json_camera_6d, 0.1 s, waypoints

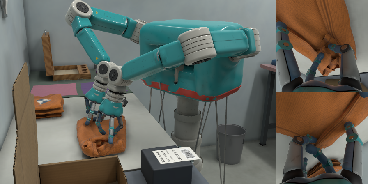R -209 104 1256, -40 90 16, -91 -36 -22, 0, tips 0 -27 119, 75 0 122, 0 -31 87, -75 0 122. L -120 146 1077, -29 94 20, 91 20 36, 18, tips 0 30 123, 96 0 109, 0 -1 119, -96 0 109. Base. Camera 484, 0 -96 -28
{"right": {"position": [-0.209, 0.104, 1.256], "rotation": [0.145, 0.235, -0.961, -0.906, -0.359, -0.225], "gripper": 0.000, "thumb": [0.000, -0.027, 0.119], "index": [0.075, 0.000, 0.122], "middle": [0.000, -0.031, 0.087], "ring": [-0.075, 0.000, 0.122]}, "left": {"position": [-0.120, 0.146, 1.077], "rotation": [-0.293, -0.281, 0.914, 0.912, 0.203, 0.355], "gripper": 0.018, "thumb": [0.000, 0.030, 0.123], "index": [0.096, 0.000, 0.109], "middle": [0.000, -0.001, 0.119], "ring": [-0.096, 0.000, 0.109]}, "base": [0.000, 0.000, 0.000]}

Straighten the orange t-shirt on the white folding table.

{"right": {"position": [-0.204, 0.086, 1.252], "rotation": [0.160, 0.243, -0.957, -0.926, -0.300, -0.231], "gripper": 0.000, "thumb": [0.000, -0.028, 0.120], "index": [0.075, 0.000, 0.122], "middle": [0.000, -0.031, 0.087], "ring": [-0.076, 0.000, 0.122]}, "left": {"position": [-0.115, 0.129, 1.073], "rotation": [-0.294, -0.281, 0.914, 0.912, 0.203, 0.356], "gripper": 0.017, "thumb": [0.000, 0.030, 0.123], "index": [0.096, 0.000, 0.109], "middle": [0.000, -0.001, 0.119], "ring": [-0.097, 0.000, 0.108]}, "base": [0.000, 0.000, 0.001]}
